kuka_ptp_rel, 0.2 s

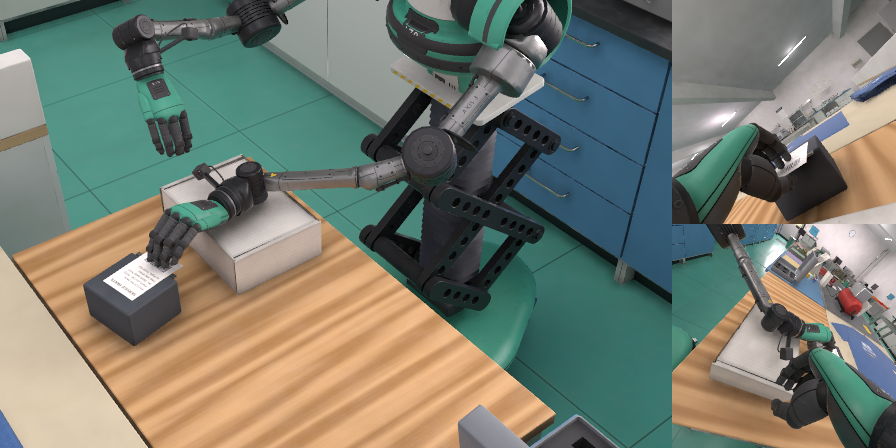R joints 64 24 -30 69 76 -95 -54, 590 -147 142, -8 2 -100, 17 99 1, 20, tips 15 29 124, 21 64 126, 4 64 126, -12 64 122, -27 67 109. L joints 59 7 -64 56 -45 -55 98, 754 63 80, 74 16 -65, -63 -15 -76, 15, tips 15 -31 125, 21 -64 125, 4 -60 126, -12 -62 122, -27 -64 109. Torso joints 209. Base. Camera 1238 1214 1144, -47 -62 -63, -80 60 0

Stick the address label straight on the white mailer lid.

R: PTP_REL {A1 0.02, A2 -0.02, A3 -0.01, A4 -0.06, A5 -0.01, A6 0.00, A7 -0.02}
R: GRIP(20.0)
L: PTP_REL {A1 0.01, A2 -0.02, A3 0.00, A4 -0.06, A5 0.00, A6 0.02, A7 0.02}
L: GRIP(6.2)
L: SET_thumb({thumb_x 0.1, thumb_y -3.3, thumb_z 0.0})
L: SET_index({index_x 0.0, index_y 2.7, index_z 0.0})
L: SET_middle({middle_x 0.0, middle_y 3.7, middle_z -1.0})
L: SET_ring({ring_x 0.0, ring_y 3.1, ring_z 0.0})
L: SET_little({little_x 0.0, little_y 3.1, little_z 0.0})
